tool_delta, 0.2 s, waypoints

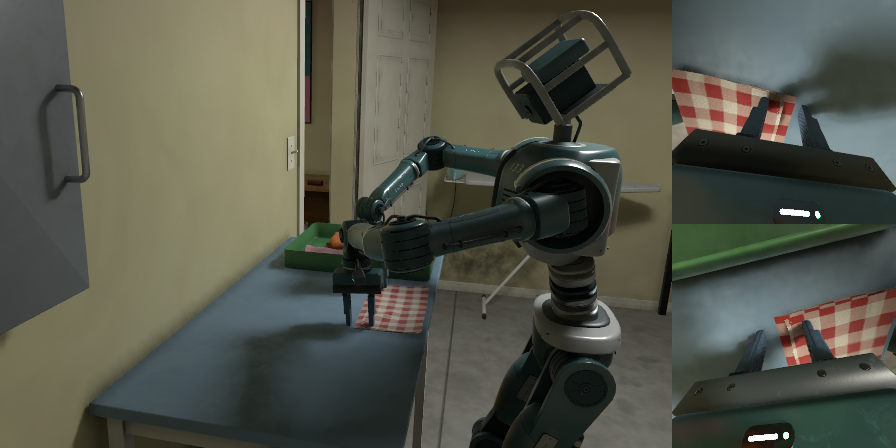R 115 546 1489, 9 100 -2, 97 -9 -21, 50. L 67 546 1237, 8 100 -2, -97 8 22, 42. Base. Camera 561, 0 25 97, 100 -2 0

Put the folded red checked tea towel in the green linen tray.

R500499505499500500495 L500500503500500500500 B500500500
